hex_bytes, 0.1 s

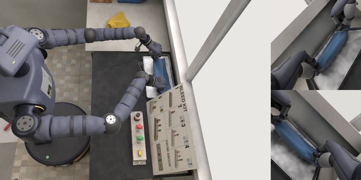R 264 1107 584, 17 99 2, 95 -17 26, 0, tips 15 46 123, 24 49 125, 2 48 126, -10 42 56, -22 42 51. L 250 1110 793, 16 99 -1, -93 15 33, 0, tips 15 -39 125, 25 -49 125, 4 -47 125, -10 -43 56, -22 -42 51. Base. Camera 1995, 10 89 44, 99 -11 0

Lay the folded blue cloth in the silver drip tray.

7F880D7F87EB7E6819FFF8008008008008008008008008008008008008008008008007FC7F9800800800FF0800800800800800800800800800800800800800800800800800800
